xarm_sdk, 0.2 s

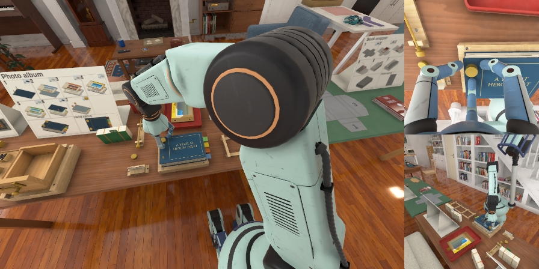R 400 309 920, 0 0 -100, -51 -86 1, 39, tips 0 -27 146, 24 13 146, -24 15 146. Base. Head -10 55. Camera 49 197 1421, 57 -10 -82, -17 -98 0
arm.set_servo_cartesian([400.4, 308.8, 920.0, 179.7, 0.1, -30.8])
arm.set_gripper_position(232)
arm.move_thumb(0.0, -27.0, 146.1)
arm.move_index(24.0, 12.9, 146.3)
arm.move_middle(-23.7, 14.6, 146.3)
base.move(0.0, 0.0, 0.0)
head.move(-10.0, 54.9)

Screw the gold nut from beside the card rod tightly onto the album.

arm.set_servo_cartesian([400.4, 308.8, 931.0, 179.6, 0.1, -30.8])
arm.set_gripper_position(237)
arm.move_thumb(0.0, -28.0, 146.1)
arm.move_index(24.0, 13.9, 146.3)
arm.move_middle(-24.0, 14.5, 146.2)
